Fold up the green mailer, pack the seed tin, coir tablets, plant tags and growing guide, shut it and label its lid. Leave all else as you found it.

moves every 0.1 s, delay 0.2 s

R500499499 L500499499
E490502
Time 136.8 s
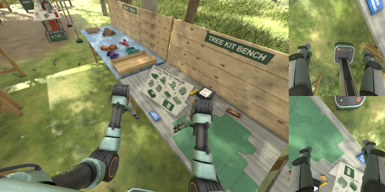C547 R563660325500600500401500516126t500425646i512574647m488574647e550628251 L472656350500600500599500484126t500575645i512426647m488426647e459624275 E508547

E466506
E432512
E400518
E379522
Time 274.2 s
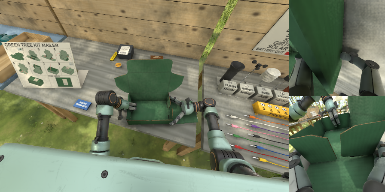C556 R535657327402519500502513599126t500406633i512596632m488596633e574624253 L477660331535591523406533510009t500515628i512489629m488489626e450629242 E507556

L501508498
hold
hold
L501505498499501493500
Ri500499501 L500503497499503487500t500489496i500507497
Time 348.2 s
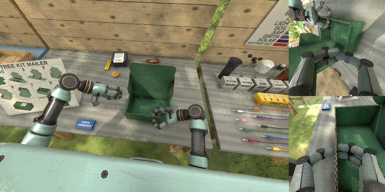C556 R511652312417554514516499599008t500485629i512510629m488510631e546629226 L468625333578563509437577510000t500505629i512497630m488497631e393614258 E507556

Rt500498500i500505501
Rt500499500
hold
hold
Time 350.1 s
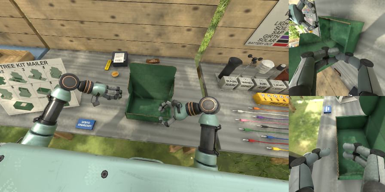C556 R520634309422561513516500599028t500477629i512522631m488522631e552630230 L468626332578562509437577510000t500505629i512497630m488497631e394614258 E507556

R516492494
hold
hold
hold
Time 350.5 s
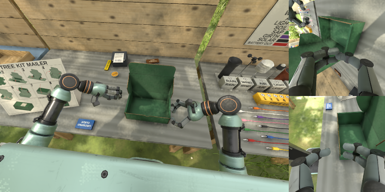C556 R531628306424564513516500599028t500477629i512522631m488522631e575628228 L467626333577563509437577510000t500505629i512497630m488497631e393614258 E507556

hold
R502499499
R503499498
hold
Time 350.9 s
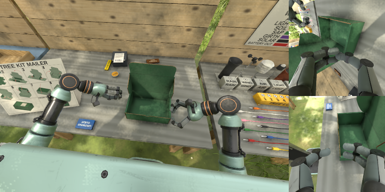C556 R531628306424564512516500599028t500477629i512522631m488522631e575628228 L467626332578563509437577510000t500505629i512497630m488497631e393614258 E507556

R501500498
hold
hold
hold
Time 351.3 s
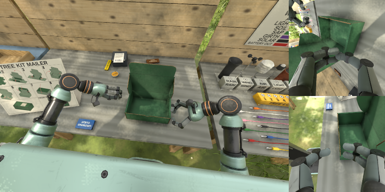C556 R532628305424564512516500599028t500477629i512522631m488522631e576628228 L467626332578563509437577510000t500505629i512497630m488497631e393614258 E507556

Li500500501m500499500
Lt500505505i500493506m500494504
Lt500527517i500475517m500475517
Lt500551520i500452519m500452520
Lt500557510i500442509m500446512
Li500461501m500460500
Lt500520497i500479497m500477496
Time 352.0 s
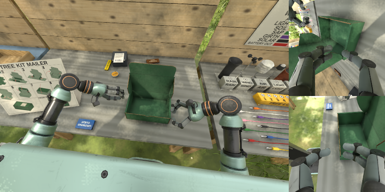C556 R532628305424564512516500599028t500477629i512522631m488522631e576628227 L467626332578563509437577510042t500531646i512472648m488472648e393614258 E507556

Lt500510498i500488497m500486496
hold
Lt500503499
Rm500501500
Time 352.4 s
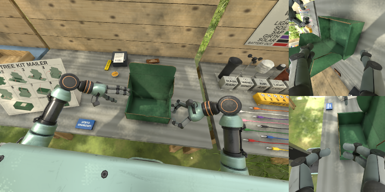C556 R532628305424564512516500599028t500477629i512522631m488522631e576628227 L467626332578563509437577510124t500572647i512431648m488430648e393614258 E507556

Rt500494506i500506506m500506506
Rt500478516i500522515m500522515
Rt500464517i500540516m500540516
Rt500461509i500543508m500543508
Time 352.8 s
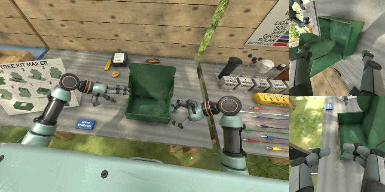C556 R532628305424564512516500599031t500475631i512523632m488523632e576628227 L467626332578563509437577510126t500575646i512426647m488426647e393614258 E507556

Ri500529501
Rt500483498i500514498m500514498
hold
hold
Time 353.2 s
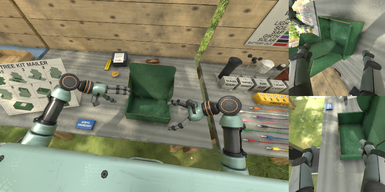C556 R532628305424564512516500599119t500433647i512569647m488569648e576628227 L467626332578563509437577510126t500575646i512426647m488426647e393614258 E507556

R501498492500497498500t500500499m500499500 L481496503501504511500t500496500i500504500m500504500
R502497484500494497500t500501500m500499500 L462493508502507521500t500488500i500512500m500512500
R503497480499493497500 L453491521503504522500t500489500m500511500
R502498482499494497500 L456493532502498516500t500490499i500510499m500510499
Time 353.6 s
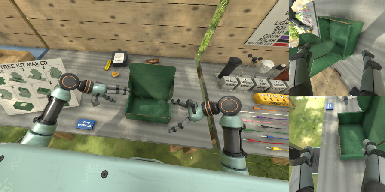C556 R532628304425565511515500599126t500425646i512573646m488574647e576628227 L465625333575566507434574511126t500574646i512428647m488428647e392613259 E507556

R502498488 L459493540502494511500t500493499i500510499m500510499
R501499495500498500500 L461492543502491508500t500494500i500510500m500511500
L459490544502490507500t500494500i500512500m500512500
L459488541501489507500t500493500i500505500m500505500
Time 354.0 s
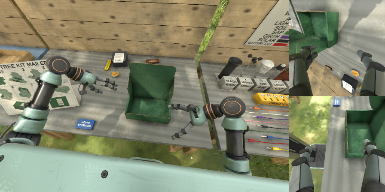C556 R533628298427568505507500600126t500426646i512574646m488573647e578627226 L447623345557582510418555514100t500560646i512443647m488443647e389607271 E507556

L457485539501489507500t500492500i500504500m500505500
L459484535500490506500t500492500i500503500
L473489521500493504500t500498501i500506500m500506500
Lt500501500i500502500m500501500
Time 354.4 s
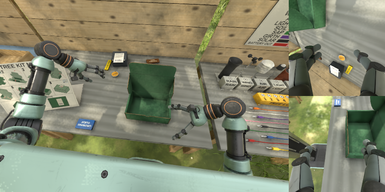C556 R533628297426567504506501600126t500426646i512574646m488573647e579627225 L429619364547587518412547502083t500552646i512452647m488452647e390601281 E507556

Lt500499500i500502500m500502500
Lt500488499i500508500m500508500
Lt500497500i500499500m500499500
hold
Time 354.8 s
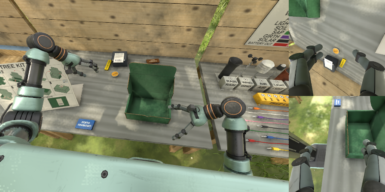C556 R533628297426567504506501600126t500426646i512574646m488573647e579627225 L423616369543588521410544496076t500549646i512456647m488456647e391598285 E507556

R500499500 L500498499t500504500
L500498498
R500498499
L501498498
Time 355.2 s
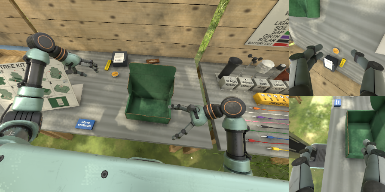C556 R533628297426567504506501600126t500426646i512574646m488573647e578627225 L423616369542588521410544496073t500546646i512456647m488456647e391598285 E507556

hold
hold
R500499499 L500498499
R500494499e499494500 L500493499e500494500
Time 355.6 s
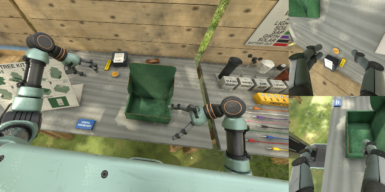C556 R532627297426567504506501600126t500426646i512574646m488573647e578627226 L423616369542588521410544496074t500547646i512455647m488455647e390598285 E507556

R501485499e499486500 L500485498e500486500
R501477499e500479501 L501477498e501479501
R501472498e501477503 L501472498e501477502
R501473499e500477503 L501472499e501476503
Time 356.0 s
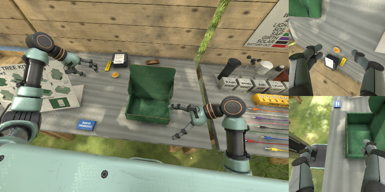C556 R532627297426567504506501600126t500426646i512574646m488573647e578628226 L422615369542588521410544496074t500547646i512455647m488455647e390599285 E507556

R501475499e500477502 L500474499e501477502
R500477499e499478501 L500477499e501478501
R500477499e499478500 L500476499e501478501
R500477499e499478501 L501476499e501478501
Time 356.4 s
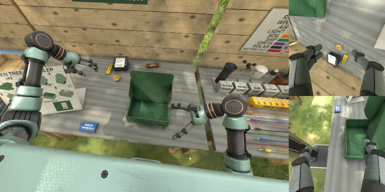C556 R533626297426567504506501600126t500426646i512574646m488573647e579628227 L422614369542588521410544496074t500547646i512455647m488455647e390599285 E507556

R501478499e499478500 L501477499e501479501
R501482499e498479498 L501482498e501480499
R501490499e497485497 L500490498e501487498
R500497498
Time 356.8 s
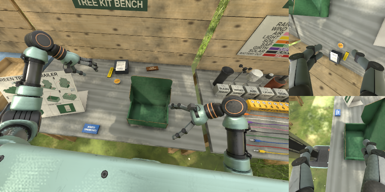C556 R533626298426567504506500600126t500426646i512574646m488573647e579628227 L423614369542588521410544496074t500547646i512455647m488455647e390599286 E507556

hold
hold
hold
L501498499
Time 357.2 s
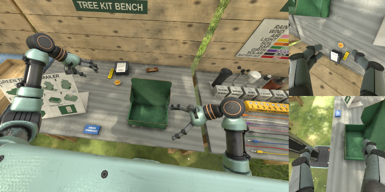C556 R532628297426567504506501600126t500426646i512574646m488573647e578627225 L422616369542588521410544496074t500547646i512455647m488455647e390598285 E507556

B500500495
B499500483
R501499499 L501499499 B497499468
B496499453
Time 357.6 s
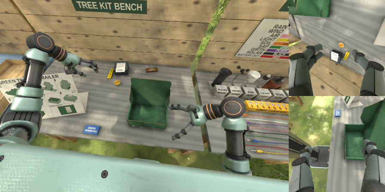C556 R532628297426567504506501600126t500426646i512574646m488573647e578627226 L423616369542588521410544496074t500547646i512455647m488455647e390598284 E507556

B496498441
B495498433
B494498428
B494499424
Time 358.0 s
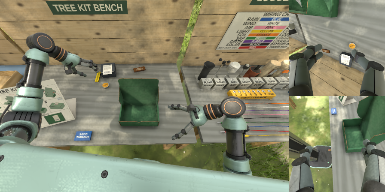C556 R533628297426567504506501600126t500426646i512574646m488573647e578627228 L423616369543588521410544496074t500547646i512455647m488455647e389598283 E507556

B495499426
B495499432
B495498440
B496499451
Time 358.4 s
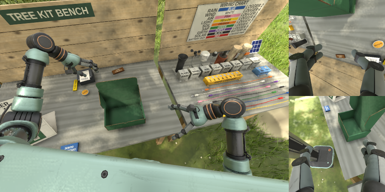C556 R532628297426567504506501600126t500426646i512574646m488573647e578627228 L422616369542588521410544496074t500547646i512455647m488455647e388598283 E507556

B498499466
B499500481
hold
hold
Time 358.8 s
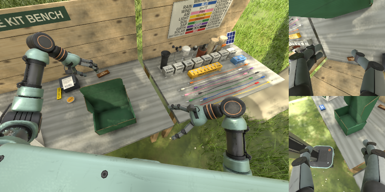C556 R532628297426567504506500600126t500426646i512574646m488573647e578627226 L422616369542588521410544496074t500547646i512455647m488455647e389598285 E507556

hold
hold
hold
hold
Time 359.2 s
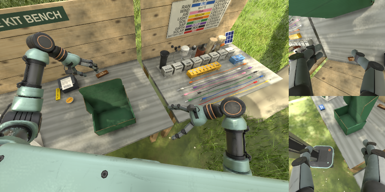C556 R533628297426567504506501600126t500426646i512574646m488573647e578627225 L423616369542588521410544496074t500547646i512455647m488455647e391598285 E507556

hold
L497501500500499500500
L483514507500495502500
L468528514500490504500
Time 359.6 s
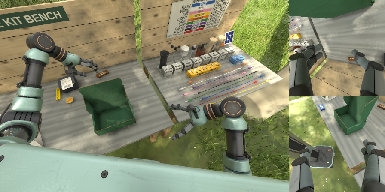C556 R532628297426567504506501600126t500426646i512574646m488573647e578627225 L422616369542588521410544496074t500547646i512455647m488455647e390598285 E507556

L459536515499488505500
L456538512499487506500
L456537508499488506500
L455537504499489507500
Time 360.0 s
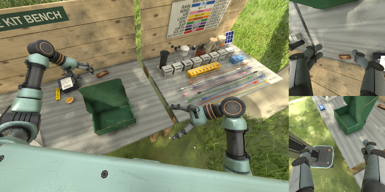C556 R532628297426567504506501600126t500426646i512574646m488573647e578627225 L409628375535590525410539484074t500547646i512455647m488455647e390599284 E507556

L454537500499490508500
L453537496499490509500
L453536492498491510500
L453535489498492510500
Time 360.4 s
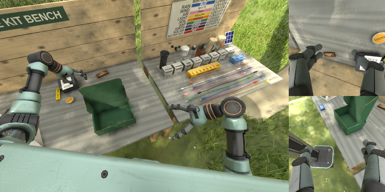C556 R532628297426567504506501600126t500426646i512574646m488573647e578627225 L390644377522593528410530470074t500547646i512455647m488455647e389599283 E507556

L455533486497492510500
L455532482497493510500
L456531479497494510500
L458529478496495510500
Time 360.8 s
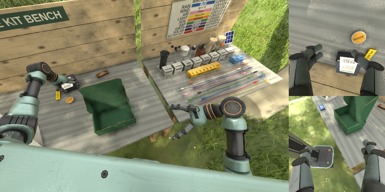C556 R532628297426567504506501600126t500426646i512574646m488573647e578627225 L370659373506596526411517458074t500547646i512455647m488455647e388599281 E507556

L475516486498497507500
L491505494
hold
hold
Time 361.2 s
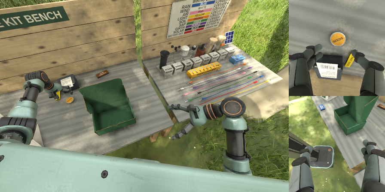C556 R533628297426567504506501600126t500426646i512574646m488573647e579627225 L356669367494597523412506453074t500547646i512455647m488455647e387599280 E507556

hold
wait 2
L502498499
hold
hold
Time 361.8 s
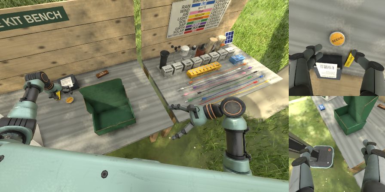C556 R533628297426567504506501600126t500426646i512574646m488573647e578627226 L356669367494597523412505453074t500547646i512455647m488455647e387599279 E507556

hold
L501517498
L502534498
L503538498
L501529500t500496500i500504500m500504500
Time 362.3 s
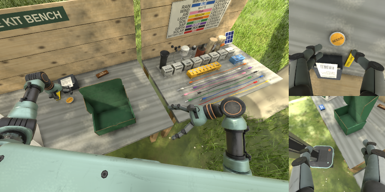C556 R532628297426567504506501600126t500426646i512574646m488573647e578627226 L356671367494597523412505453074t500547646i512455647m488455647e388600280 E507556

L501520499t500488500i500512500m500512500
L501512499i500512500m500512500
L501505498t500488500i500512500m500512500
Lt500497500i500502500m500502500
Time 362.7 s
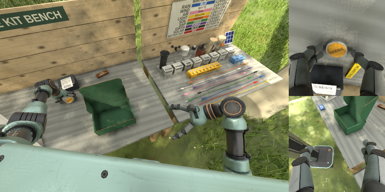C556 R532628297426567504506501600126t500426646i512574646m488573647e578627225 L356684366494597523412506453066t500542646i512459647m488459647e394601286 E507556

Lt500491498i500505499m500505499
Lt500485497i500510498m500509498
Lt500482496i500512497m500512497
Lt500482496i500514497m500513497
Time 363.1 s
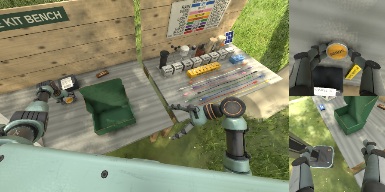C556 R532628298426567504506501600126t500426646i512574646m488573647e578627226 L356685367493597523412505453052t500536646i512467647m488467647e394601287 E507556

hold
Lm500512498
hold
L502499499
L502486499
L501471499
L500457498
L501455497
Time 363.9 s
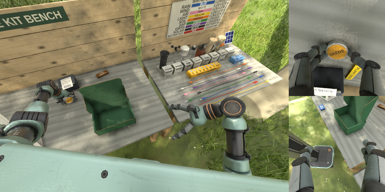C556 R532628297426567504506501600126t500426646i512574646m488573647e578627225 L357684366494597522412505453049t500534645i512468646m488469646e394601285 E507556

L501469498
L501487499
hold
hold
